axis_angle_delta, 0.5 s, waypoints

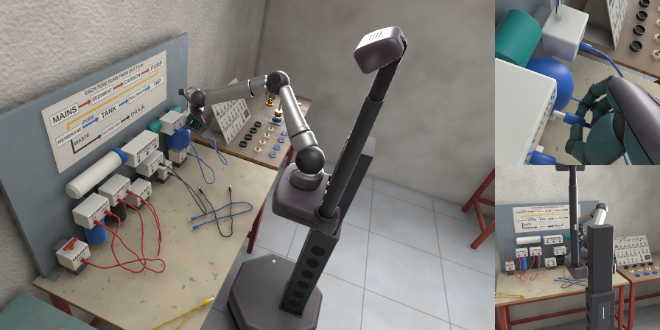R 685 -140 276, 36 30 -88, -6 -94 -34, 1, tips 18 35 105, 19 58 108, 6 45 62, -10 43 55, -23 43 50. Base. Camera 44 1063 1161, 19 -76 -62, -93 -35 14

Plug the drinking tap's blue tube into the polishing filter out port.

position: 1.0 0.0 0.0; rotation: -0.11 0.90 -0.42 0.1; gripper: 0.0; thumb: 0.2 1.4 -0.7; index: 0.2 -1.5 -0.9; middle: 0.0 0.0 0.0; ring: 0.0 0.0 0.0; little: 0.1 0.0 -0.1
base: 0.0 0.0 0.0
